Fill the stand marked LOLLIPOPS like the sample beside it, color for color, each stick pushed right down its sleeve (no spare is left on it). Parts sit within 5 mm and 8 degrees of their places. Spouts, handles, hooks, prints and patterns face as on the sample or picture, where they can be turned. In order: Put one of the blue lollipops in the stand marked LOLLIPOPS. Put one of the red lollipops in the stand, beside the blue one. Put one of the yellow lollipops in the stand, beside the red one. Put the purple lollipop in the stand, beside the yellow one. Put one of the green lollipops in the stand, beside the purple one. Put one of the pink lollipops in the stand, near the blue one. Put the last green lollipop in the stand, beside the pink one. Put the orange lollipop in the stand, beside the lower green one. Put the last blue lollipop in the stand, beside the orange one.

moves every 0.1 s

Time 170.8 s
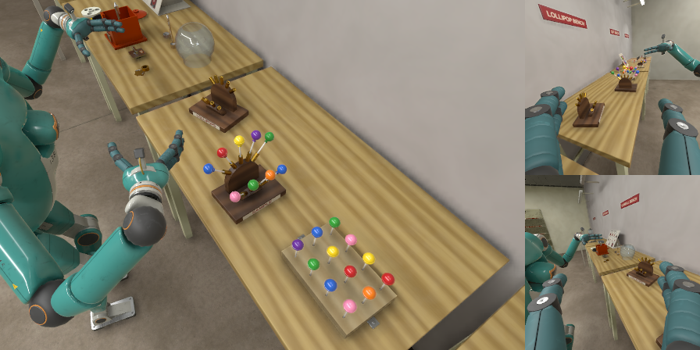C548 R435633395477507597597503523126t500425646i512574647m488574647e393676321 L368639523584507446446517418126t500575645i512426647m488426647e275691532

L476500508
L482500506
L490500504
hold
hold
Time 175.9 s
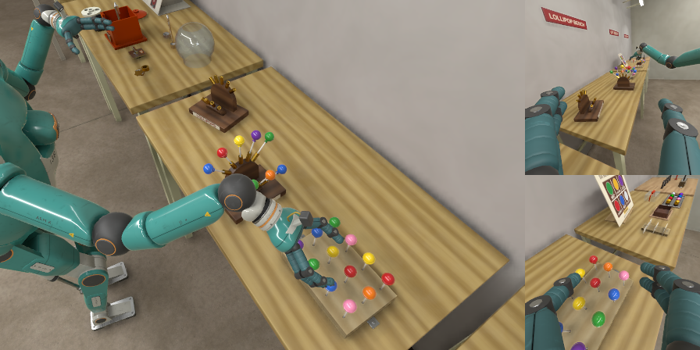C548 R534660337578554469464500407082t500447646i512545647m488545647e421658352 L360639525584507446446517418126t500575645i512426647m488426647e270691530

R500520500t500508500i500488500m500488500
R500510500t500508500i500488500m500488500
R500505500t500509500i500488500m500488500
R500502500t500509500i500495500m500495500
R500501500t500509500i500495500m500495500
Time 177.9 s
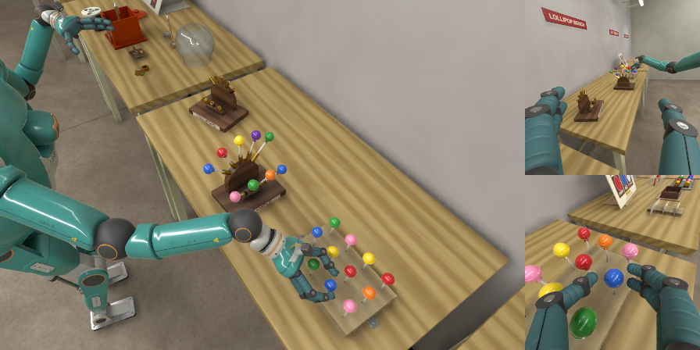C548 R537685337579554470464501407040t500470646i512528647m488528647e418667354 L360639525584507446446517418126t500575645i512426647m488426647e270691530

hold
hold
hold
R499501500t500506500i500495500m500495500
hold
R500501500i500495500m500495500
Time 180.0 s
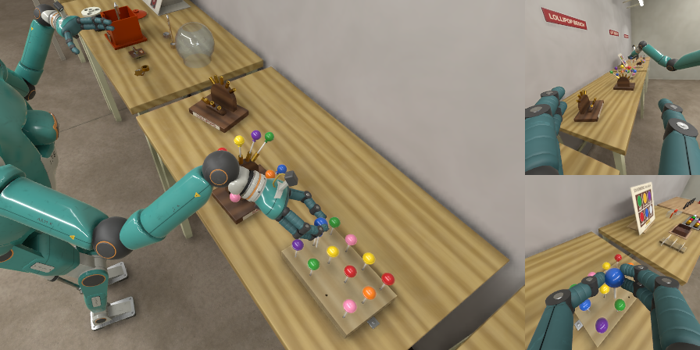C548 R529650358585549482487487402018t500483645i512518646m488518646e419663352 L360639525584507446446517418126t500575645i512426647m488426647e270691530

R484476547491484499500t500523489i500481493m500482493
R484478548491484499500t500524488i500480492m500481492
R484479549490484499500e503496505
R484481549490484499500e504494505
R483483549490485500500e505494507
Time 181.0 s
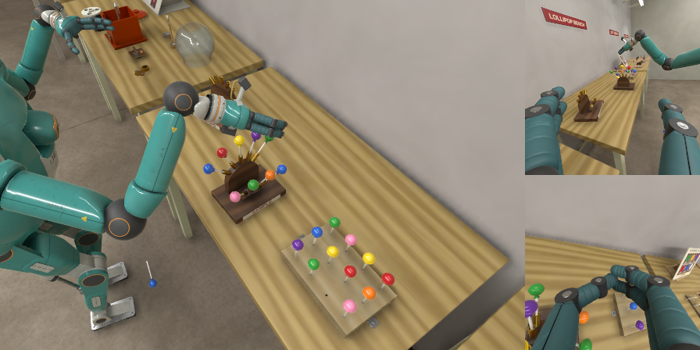C548 R509633411588546515537455419000t500496641i512507644m488507644e423660362 L360639525584507446446517418126t500575645i512426647m488426647e270691530

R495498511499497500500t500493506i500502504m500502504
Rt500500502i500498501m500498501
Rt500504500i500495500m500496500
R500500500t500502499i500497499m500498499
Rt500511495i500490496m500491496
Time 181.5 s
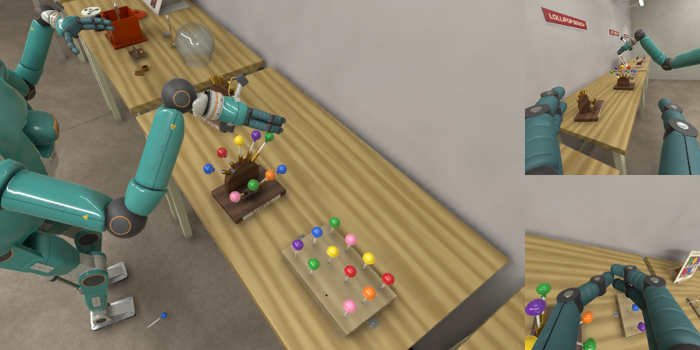C548 R508633412588546515538455419000t500494645i512505646m488506646e423659363 L360639525584507446446517418126t500575645i512426647m488426647e270691530

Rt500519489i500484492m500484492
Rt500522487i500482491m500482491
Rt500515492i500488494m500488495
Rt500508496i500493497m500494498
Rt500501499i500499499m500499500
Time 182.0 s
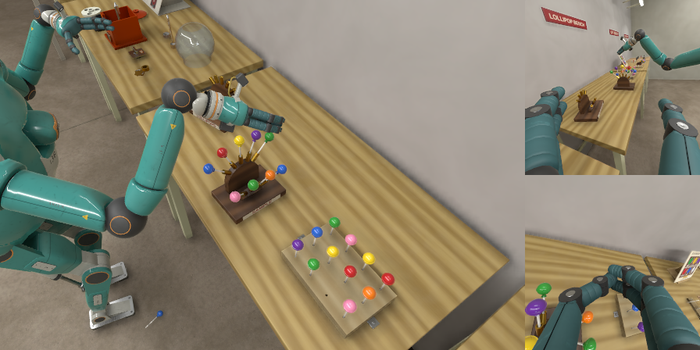C548 R508633412588546515538455419000t500498643i512502645m488503645e423659363 L360639525584507446446517418126t500575645i512426647m488426647e270691530

Rt500497501i500502501m500502501
hold
Rt500499500
hold
B499502500
B498507500
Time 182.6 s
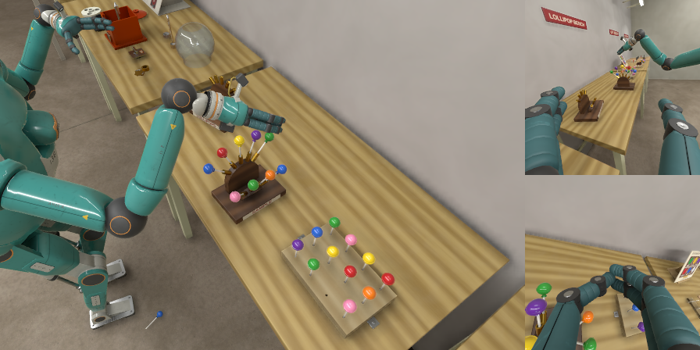C548 R508633412588546515538455419000t500495644i512504646m488504646e423659364 L360639526584507446446517418126t500575645i512426647m488426647e270691530

Ri500499500 B495514500
B492521500
Rt500501500 B490527500
B489531500
Rm500499500 B488533500
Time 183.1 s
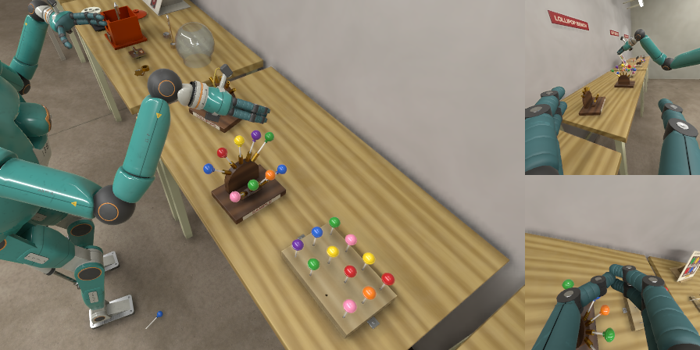C548 R498633422588546515538455419000t500495644i512504646m488504646e414659372 L350639536584507446446517418126t500575645i512426647m488426647e261691539

Rt500501500i500499499 B489532500
B490529500
B491524500
B493517500
B496510500
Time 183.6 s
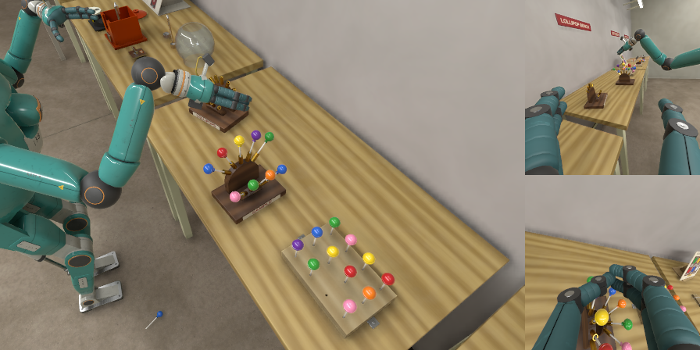C548 R487632432588546515538455419000t500496644i512504646m488504646e403659383 L340639546584507446446517418126t500575645i512426647m488426647e250691549

hold
hold
hold
hold
hold
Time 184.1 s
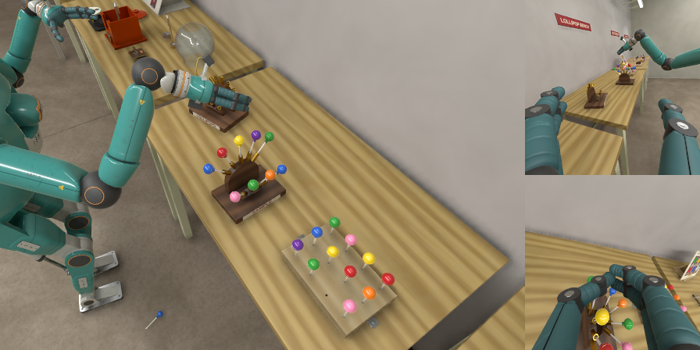C548 R488633432588546515538455419000t500496644i512504646m488504646e402659383 L340639545584507446446517418126t500575645i512426647m488426647e250691550

hold
hold
hold
R500497491501499499500t500499500i500501500m500502500 L492500500
R500495480503497498500t500488502i500511501m500512501 L481500500
R499493465505496498500t500479502i500518501m500518501 L470500499
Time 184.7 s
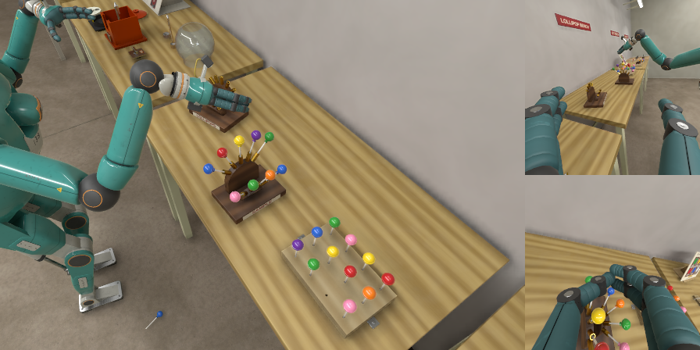C548 R488632428588544518539456419000t500493645i512506646m488506646e402660380 L336639546584507446446516418126t500575645i512426647m488426647e247692548

R498493454506494498500t500474501i500522501m500522501 L462500498
R495496447506493498500t500480500i500521500m500520500 L458500499
R490502446505493499500m500514500 L458500499
R485510449504494501500 L458500499
R480518453503494503500i500504500 L460500499
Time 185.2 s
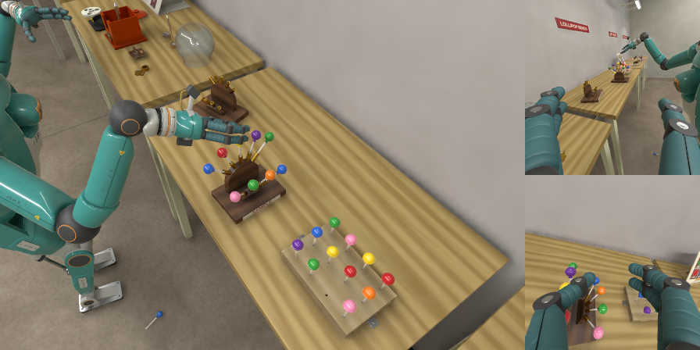C548 R484632402586541532547464420048t500467646i512531647m488532647e393666361 L315639545584507446446516417126t500575645i512426647m488426647e236693539

R475527459501495505500 L467500500
R472532466500496507500 L477500500
R471537474499497509500 L488500500
R470540480497497510500
R469542486496498510500
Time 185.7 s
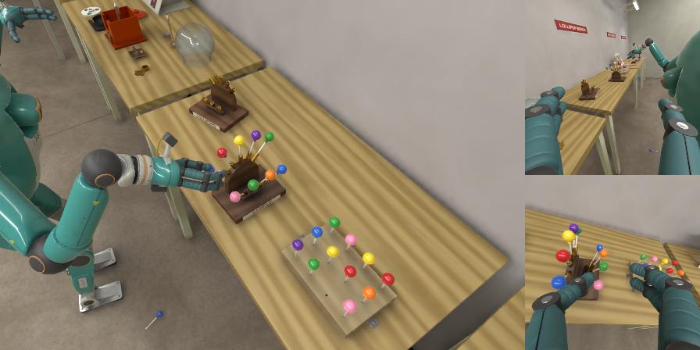C548 R469649384577551538557471424049t500466646i512533647m488533647e379676348 L304639545584507446446516417126t500575645i512426647m488426647e231693535

R468543489496498510500
R468544493495498511500
R468545495494499511500
R469545498494499511500
R469545499495499511500
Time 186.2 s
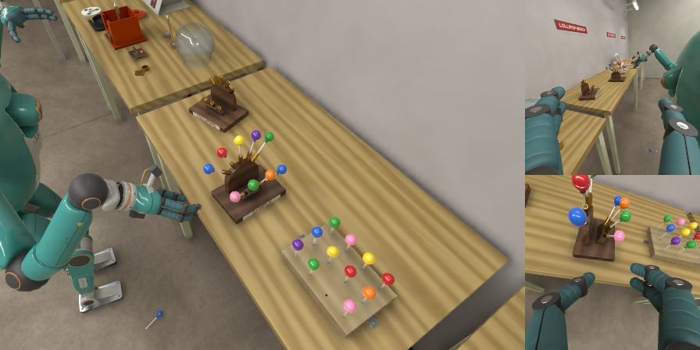C548 R451673380565568534564475428049t500466646i512533647m488533647e363686343 L304639545584507446446516418126t500575645i512426647m488426647e231693535

R469545501494499511500
R469545502494500511500
R470544503494500511500
R470545505494499511500
R469546506493499511500
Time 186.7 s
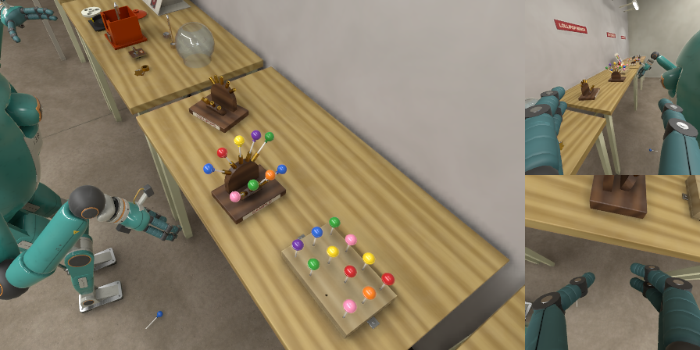C548 R434698381550583527570481431049t500466646i512533647m488533647e349692341 L304639545584507446446516418126t500575645i512426647m488426647e231693535

R469546506493500512500
R470545508493500512500
R471544508493500511500
R470545509493500511500
R470546509493500511500
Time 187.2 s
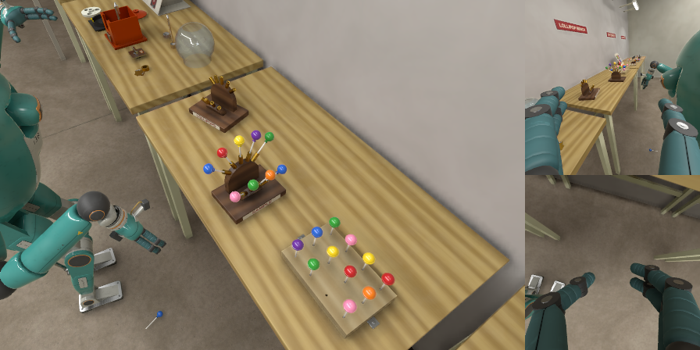C548 R417722385531594515573486433049t500466646i512533647m488533647e339696342 L304639545584507446446516418126t500575645i512426647m488426647e231693535

R470546510493500511500
R470545510493500511500
R471545511493500511500
R471545511493501511500
R470545512493501511500
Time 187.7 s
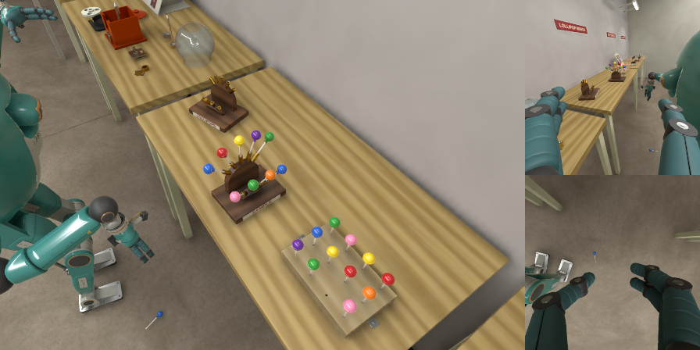C548 R400747390512599501575492434049t500466646i512533647m488533647e333701347 L304639545584507446446516418126t500575645i512426647m488426647e231693535

R471545512493500510500
R471545513493500510500e497508514
R471545513493500511500
R473543512493500511500
R474540512494500510500
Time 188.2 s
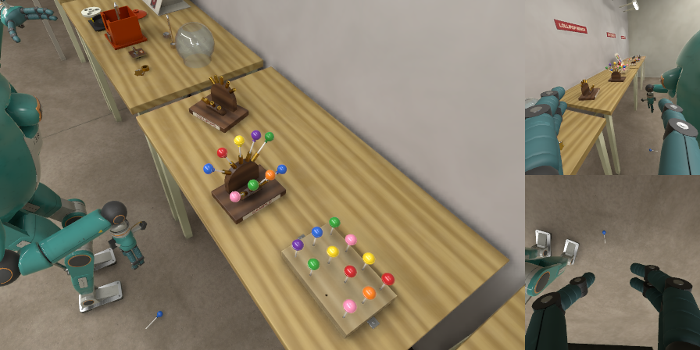C548 R384771396492599488576498435049t500466646i512533647m488533647e331706356 L304639545584507446446516418126t500575645i512426647m488426647e231693535

R480530510495501507500
R487520506497501504500
R494511503498500502500
R497505501
R499501501
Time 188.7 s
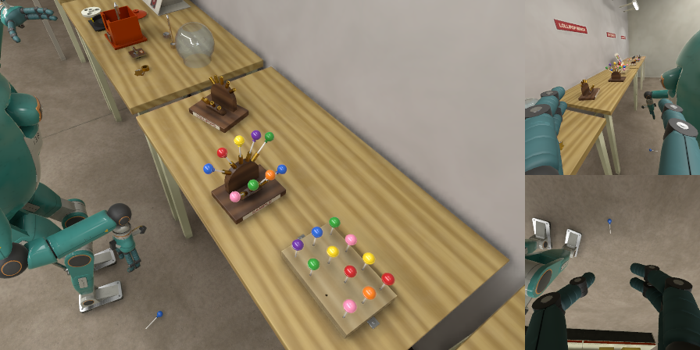C548 R377780399485597482576500435049t500466646i512533647m488533647e331708362 L304639545584507446446516418126t500575645i512426647m488426647e231693535

hold
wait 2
R500501500 L500501500
R499504499500500501500e499504500 L501504500e496500500
R498508499e498508501 L501508500500500501500e495504500
R497512499e496513502 L500511500e497508500
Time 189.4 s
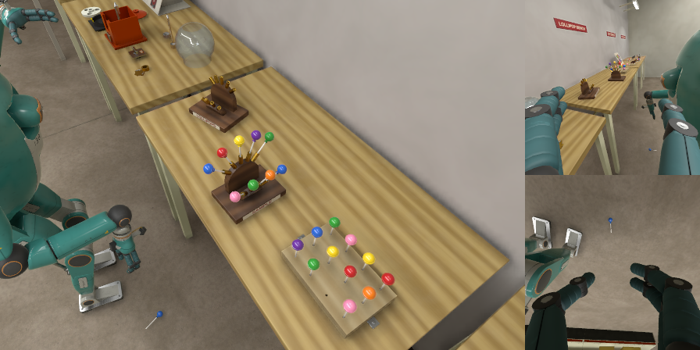C548 R376783399484597482576500435049t500466646i512533647m488533647e330710362 L304641545584507446446516418126t500575645i512426647m488426647e230693535

R499514499500500500500e496516502 L500514500e499512500
R499517499e497520502 L500517500500500500500e498516500
R500519500e498523502 L500519500e498518500
R500522500500500500500e498524503 L500522500e499520499
R501524500e499524504 L500524499e500522497
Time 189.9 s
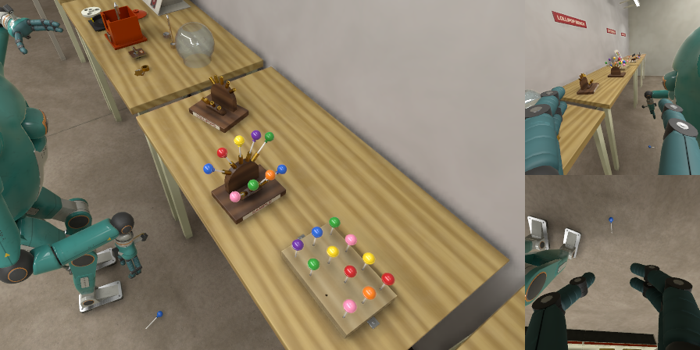C548 R376793398483597482576501435049t500466646i512533647m488533647e328720363 L304651545584508446446515417126t500575645i512426647m488426647e229702534

R500525500e498524504 L500525500e500522497
R501523501e499523503 L500523500e499521498
R502520501e499522502 L500520500e499519499
R501519500e499521501 L500519500e499518500
R500520500e498521501 L500520500e499518500
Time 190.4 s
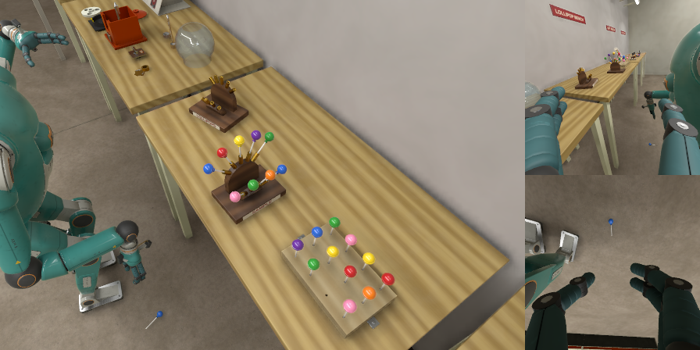C548 R376805398483597482576501435049t500466646i512533647m488533647e328733364 L305663545584508446446515417126t500575645i512426647m488426647e229713533

R500521500e499521502 L500521500e499519499
R501521501e499521502 L500520500e500519498
R501519501e499520502 L500519500e500519499
R500520500e498520502 L500521500e500519498
R500520500e498520502 L500520500e500518498
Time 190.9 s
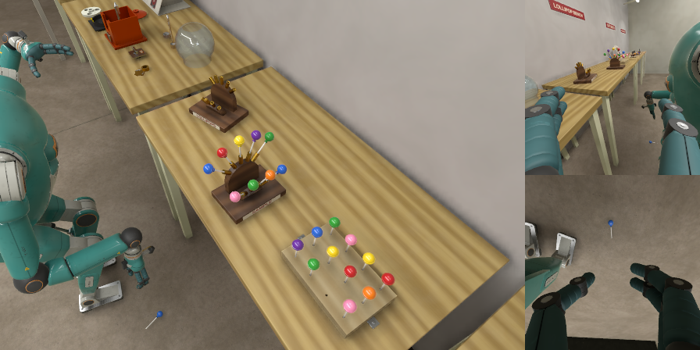C548 R376816399483597482576501435049t500466646i512533647m488533647e327744366 L304674545584507446446515417126t500575645i512426647m488426647e229723532

R500520500e499520502 L500520500e500518499
R501521500e499520502 L500521500e500519498
R501521500e499520502 L500521500e500519498
R501520500e499520502 L500520500e500519498
R500521500e499520502 L500521500e501520498
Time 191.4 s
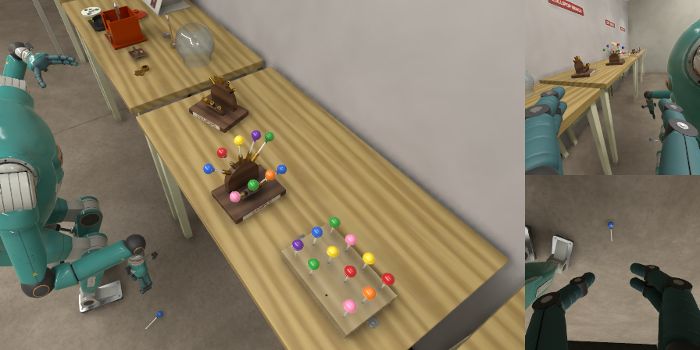C548 R376827399483597482576501435049t500466646i512533647m488533647e327754367 L304685545584507446446515417126t500575645i512426647m488426647e228734531

R500522500e498520502 L500522500e501520498
R500521500e499520502 L500521500e500519498
R500522501e499520502 L500522500e501519498
R500521501e499520502 L500521500e501519498
R500521500e498520502 L501520500e501519499
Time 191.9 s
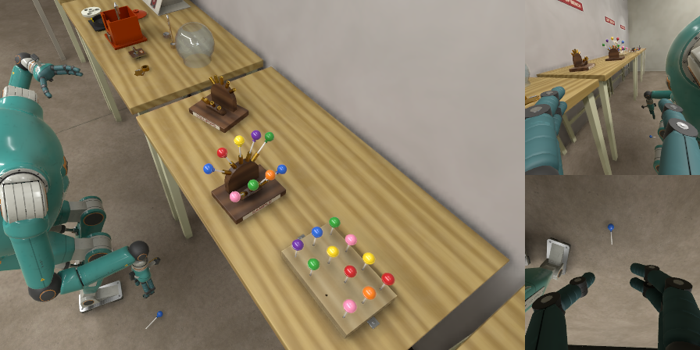C548 R376839399483597482576501435049t500466646i512533647m488533647e326765368 L304697545584507446446515417126t500575645i512426647m488426647e229744529

R500521500e498520502 L501521500e501519498
R500521500e499520501 L500521500e501519498
R500521500e499521501 L500522500e501520498
R501521500e498521502 L500522500e501520499
R500521500e498521502 L500521499e501520499
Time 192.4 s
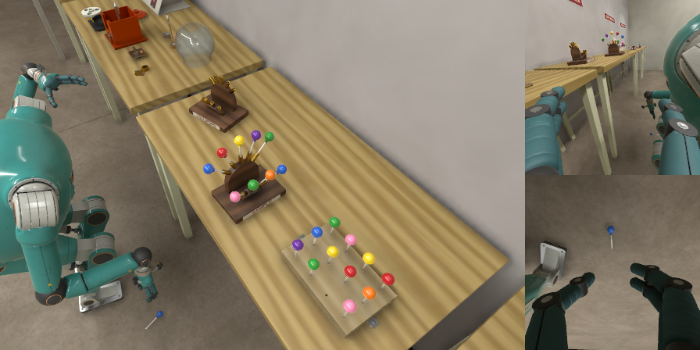C548 R376850399483597482576501435049t500466646i512533647m488533647e326776369 L305708545584507446446515417126t500575645i512426647m488426647e230755528

R500521500e498521502 L500520499e501520499
R500520500e498521502 L500520500e501519500
R500521500e498521502 L500521500e501520500
R500521500e498522502 L500521500e502520499
R501521500e498522503 L500521500501500500500e502520499
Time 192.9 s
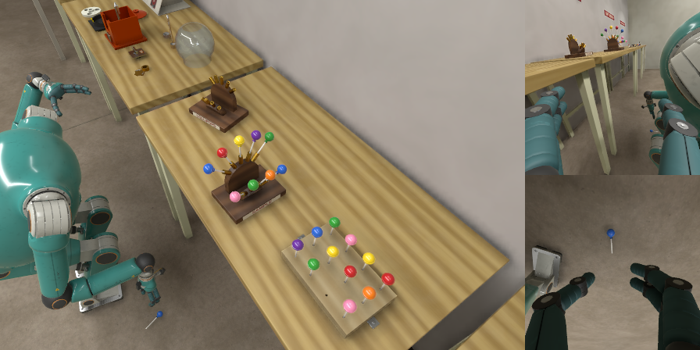C548 R376861399483597482576501435049t500466646i512533647m488533647e325788370 L305719545584507446446515417126t500575645i512426647m488426647e230766528

R501520500500500499500e498521503 L500520500e502520499
R501520500e498521502 L500519500e502519499
R500520500e498521503 L500519500e501519499
R500518501e497521504 L500518500e501518499
R500515501e497520504 L500516499e500517500
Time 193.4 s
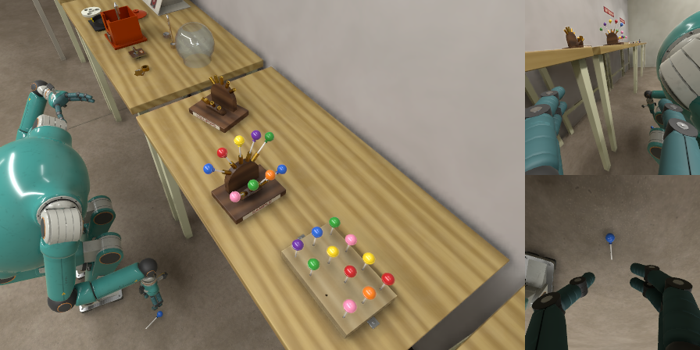C548 R377872399484597482576500435049t500466646i512533647m488533647e324799372 L304730545584508446446516417126t500575645i512426647m488426647e231776527

R500512500e497517503 L499512499500500499500e500514500
R501509500e497511504 L499509500e500510500
R501506500e497506504 L500506500e501505500
Re498502504 L500503500
R500501500
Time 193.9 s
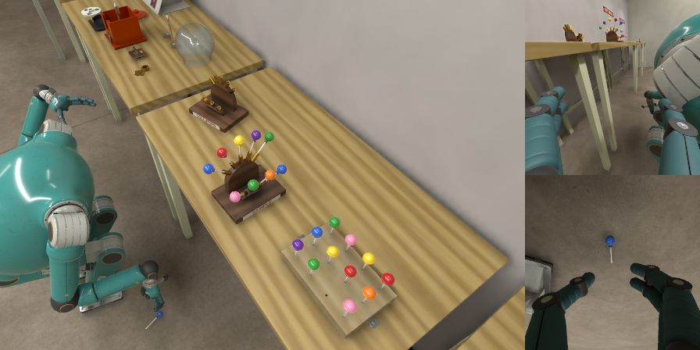C548 R377875399484597482576500435049t500466646i512533647m488533647e322805374 L304734545584507446446517417126t500575645i512426647m488426647e231780527

hold
hold
R499508500t500504500i500496500m500496500 L500500500
R499517501t500506499i500495499m500495499
R499527502500499499500t500504500i500497500m500497500
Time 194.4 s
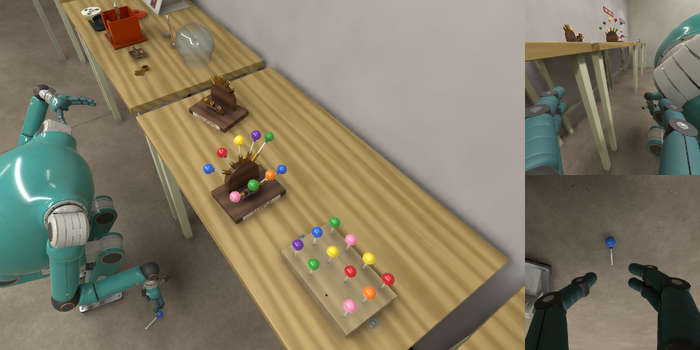C548 R377880399484597482576500435042t500470645i512530646m488529646e323805375 L304733545584507446446517417126t500575645i512426647m488426647e231780527

R499534502t500507498i500495499m500495499
R499538502t500499500i500499500m500499500
R499540502t500499500
R498539502
R498537501
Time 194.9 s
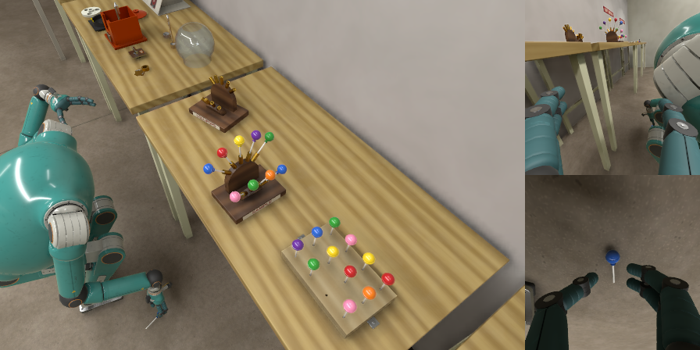C548 R376900400485597482576500436040t500471645i512528646m488528646e327808379 L304733545584507446446516417126t500575645i512426647m488426647e231780527

R499531501m500501500
R500524500
R500516500
R500511500
R500507500
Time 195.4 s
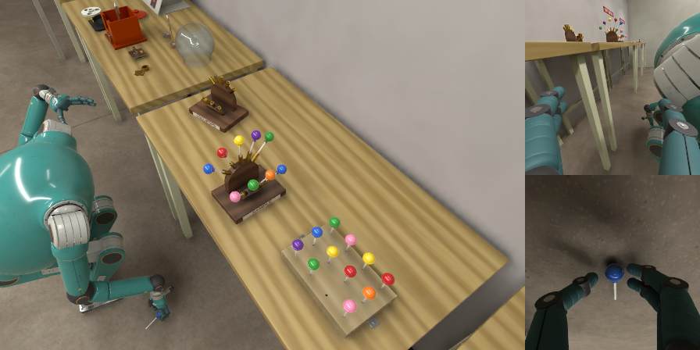C548 R376911401485597482576500436040t500471645i512528646m488528646e331810383 L304733545584507446446516417126t500575645i512426647m488426647e231780527

R500504500
R500502500
R500501500
hold
hold
R501502500t500504500i500497500m500496500
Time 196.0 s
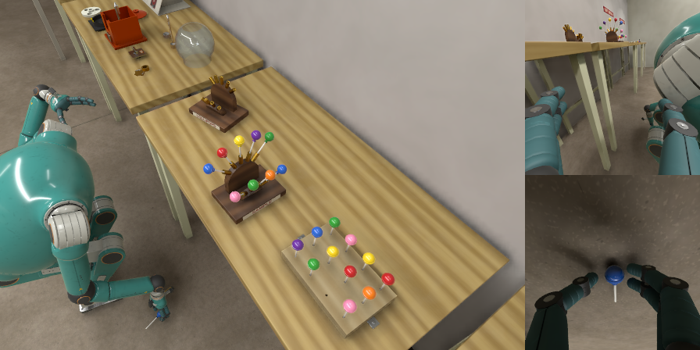C548 R376912401485597482576500436040t500471645i512528646m488528646e332810383 L304734545584507446446516417126t500575645i512426647m488426647e231780527

R501504500i500496500
Rt500505500i500496500m500496500
Rt500504500i500496500m500496500
Rt500504500i500496500m500496500
Rt500504500i500496500m500496500
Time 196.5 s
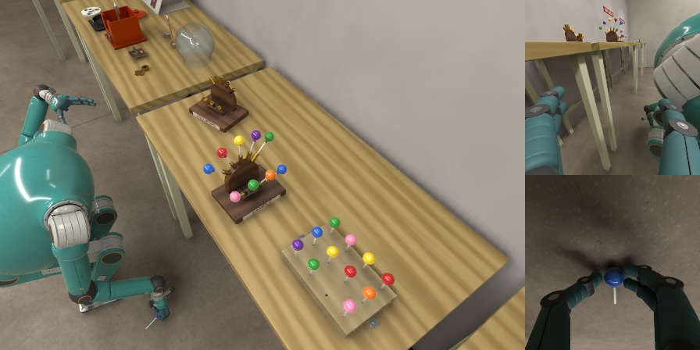C548 R376913401485597482576500436027t500478645i512522646m488522646e332810384 L304734545584507446446516417126t500575645i512426647m488426647e231780527

Rt500504500i500496500m500496500
R500499500t500504500i500496500m500496500
R500491500t500504500i500496500m500496500
R500482500t500499500i500496500m500495500
R500471500t500505498i500497499m500497499
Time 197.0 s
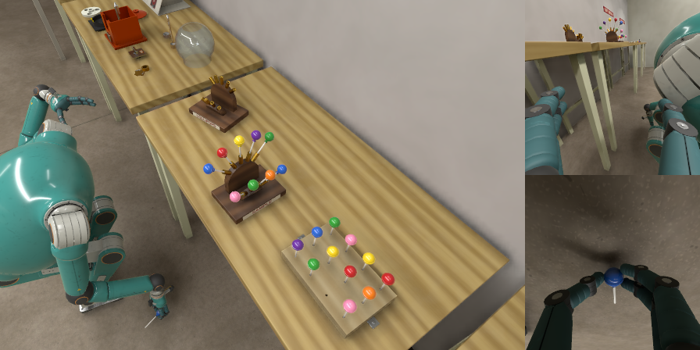C548 R376907401485597482576500436022t500479646i512518647m488518647e330810382 L304734545584507446446516417126t500575645i512426647m488426647e231780527

R499464500t500515494i500490496m500490496e486494488
R499460500t500525489i500485494m500485494e487493487
R500460500t500525488i500483493m500483493
R500460500i500482493m500482493
R500462500i500481493
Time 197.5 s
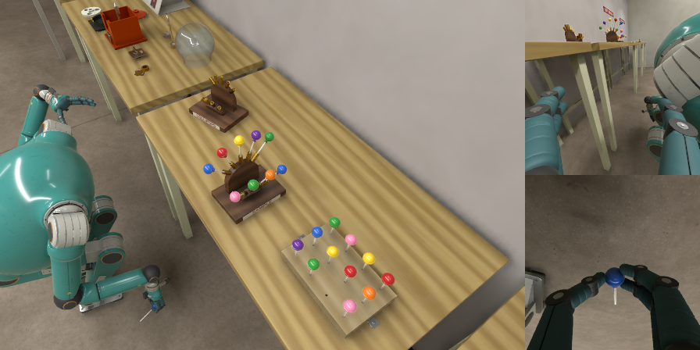C548 R376886401486597482576499435017t500483644i512517646m488518646e323806377 L304734545584507446446516417126t500575645i512426647m488426647e231780527

R500470500
R500479500
R500488500
R500495500
R500498500
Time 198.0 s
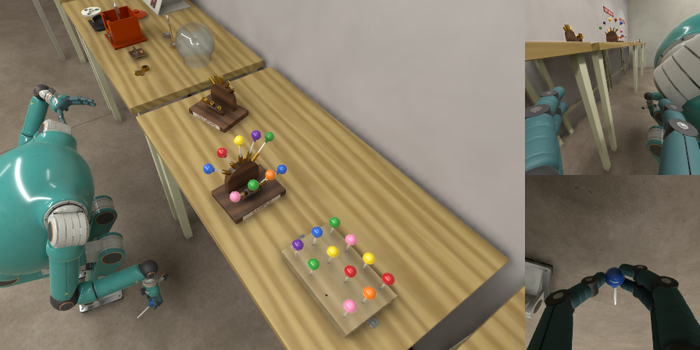C548 R376878401485597482576500435017t500483644i512517646m488517646e321805375 L304734545584507446446516417126t500575645i512426647m488426647e231780527

hold
hold
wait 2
R500497501 L500497500e504502503
R500493501e498494503 L499493500e508502506
R500490500e497491505 L499490500e509500507
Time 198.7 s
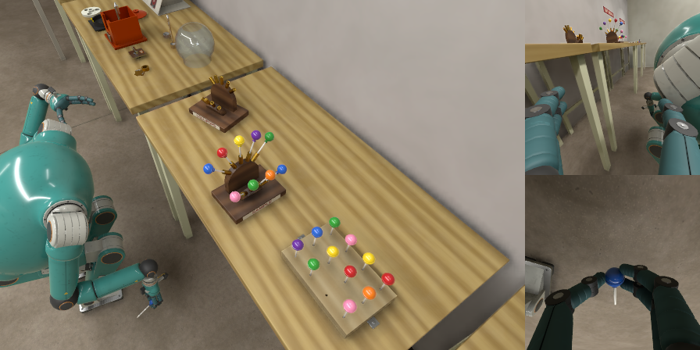C548 R376876401485597482576500435017t500483644i512517646m488517646e321804376 L304732545584507446446517417126t500575645i512426647m488426647e233781528

R500487500e497488505 L499487500e508496506
R501483500e497485504 L500484499e507492506
R501480500e497482504 L500480499e507488506
R500477500e497480504 L500477500e507485508
R500474500500500499500e496478504 L499474500e506483509
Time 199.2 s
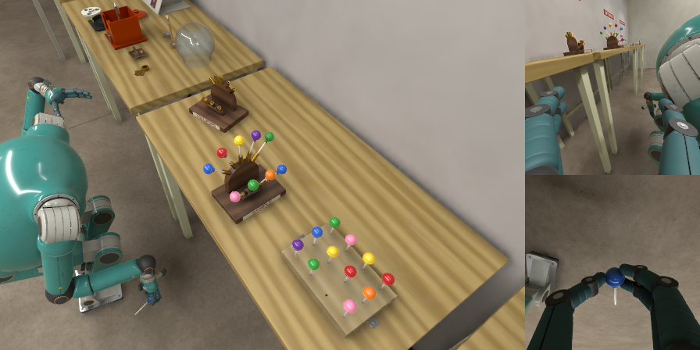C548 R377866401485597482576500435017t500483644i512517646m488517646e320796378 L304722545584507446446517418126t500575645i512426647m488426647e236776532

R501474500e496478503 L499475500500500499500e506482507
R501476500e498479503 L500477500e505482505
R500479500e499480503 L500479500e505483504
R500480500e499480503 L500480500e505483504
R500480500e499480503 L500480500e504482503
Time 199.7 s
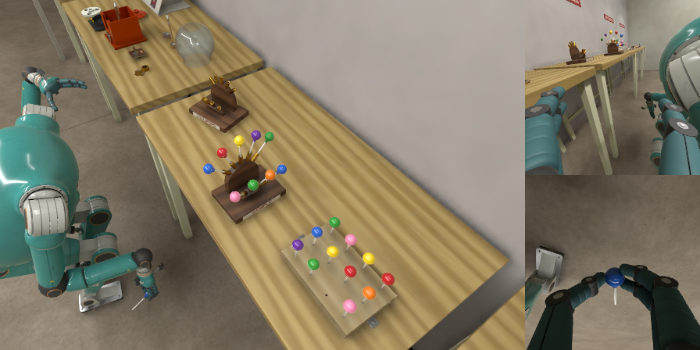C548 R377853401486597482576499436017t500483644i512517646m488517646e318784380 L304710545584506446446517418126t500575645i512426647m488426647e239766535

R500481500e499480503 L500480500e504483502
R500480500e499480502 L500480500e504482503
R500480500e499480502 L500481501e505483503
R500481500e499480502 L500481500e504483502
R500481500e499480502 L500481500e504483501
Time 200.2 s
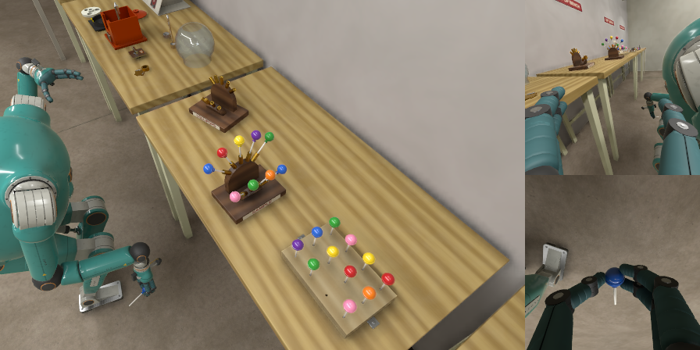C548 R377843401486597482576499436017t500483644i512517646m488517646e318774381 L304699545584506446446517418126t500575645i512426647m488426647e241757536

R500480500e499480502 L500480500e504482503
R500479500e499480502 L500480500e504482503
R500480500e499481502 L500480500e504482502
R500479500e499481502 L500479500e504481503
R500479500e499481502 L501479501e504481504
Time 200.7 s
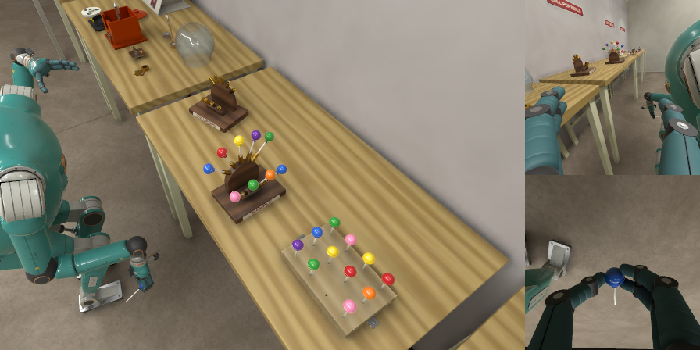C548 R377832401486597482576499436017t500483644i512517646m488517646e317763382 L304688545584506446446517418126t500575645i512426647m488426647e243747538

R500480500e499481502 L501480501e504482503
R500480500e499481502 L500480500e504482502
R500479500e499481502 L500479500e503481503
R500479500e499481502 L500479500e504481503
R500478500e499481502 L500478500e504481504
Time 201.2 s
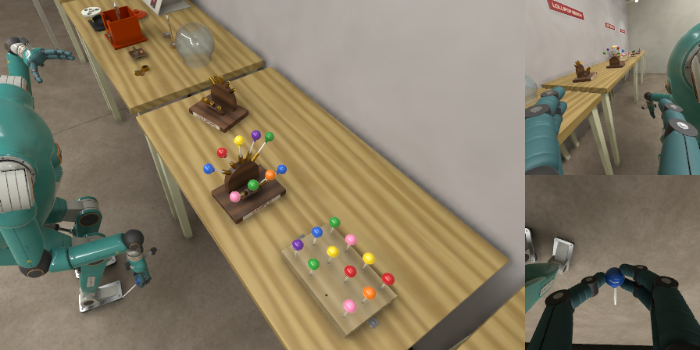C548 R377820401487597482577499436017t500483644i512517646m488517646e317753383 L304676545584506446446517418126t500575645i512426647m488426647e245737540

R500479500e499481502 L500479500e504482503
R500480500e500481503 L500480500e504482502
R500480500e500481503 L500480500e504482502
R501479500e499481502 L500479500e504481503
R501479500e500481502 L500480500e505481502
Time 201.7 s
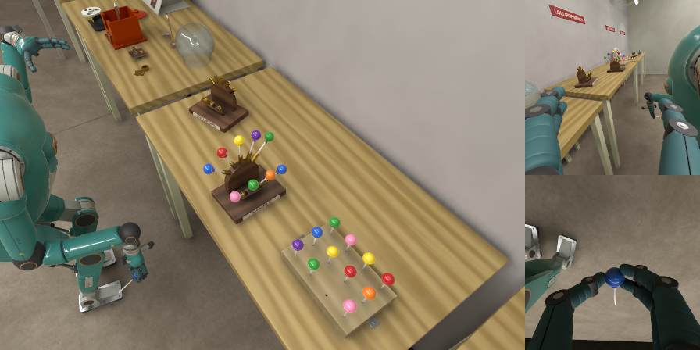C548 R377809401486597482577499436017t500483644i512517646m488517646e316743385 L304665545584507446446517418126t500575645i512426647m488426647e247727541

R500480500e500480502 L500481500e505482501
R500478500e499480503 L500478500e505480502
R500479500e499479503 L500478500e506480502
R501478500e499479503 L500478500e506479502
R501478500e499479503 L500479500e506480501
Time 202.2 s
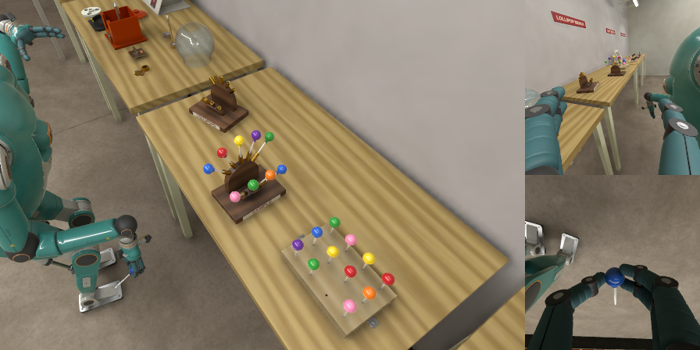C548 R378798401487597482577499436017t500483644i512517646m488517646e316732386 L304654545584506446446517418126t500575645i512426647m488426647e250717542

R500479501e499478503 L500480500e507480500
R500479500t500522490i500480492m500481493e499477503 L499478501e507479500
R500478500501500500500e499476504 L499478500e508478500
R499480500e499476504 L500480500e508479497
R498484499e499476503 L501484500e509481494
